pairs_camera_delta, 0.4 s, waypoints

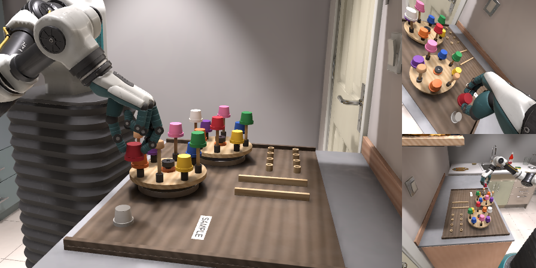R -121 20 723, -1 97 26, 99 -3 14, 23, tips 15 27 124, 24 65 126, 6 66 126, -10 41 58, -22 40 53. Base. Camera 350, 0 -96 -26

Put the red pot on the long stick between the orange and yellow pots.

position x=+35 y=-44 z=+42 rotation rx=+0.3 ry=-0.1 rz=-0.1 grip=-15 thumb thumb_x=+1 thumb_y=+8 thumb_z=-1 index index_x=-1 index_y=-5 index_z=-1 middle middle_x=+0 middle_y=-3 middle_z=-1 ring ring_x=+0 ring_y=+0 ring_z=+0 little little_x=+1 little_y=+0 little_z=+0 | base forward=+0 left=+0 turn_left=+0.0
